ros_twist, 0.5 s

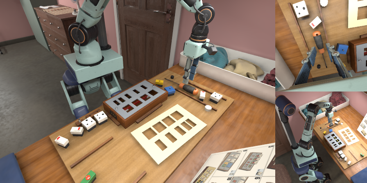R 435 332 878, 0 -1 -100, 13 -99 1, 38. Base. Camera 802 -225 1278, -65 45 -61, 58 82 -1

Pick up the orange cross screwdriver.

twist: {linear: {x: 0.006, y: 0.012, z: -0.018}, angular: {x: 0.00, y: 0.00, z: 0.00}}
gripper: {position: 0.038}
cmd_vel: {linear: {x: 0.000, y: 0.000}, angular: {z: 0.000}}
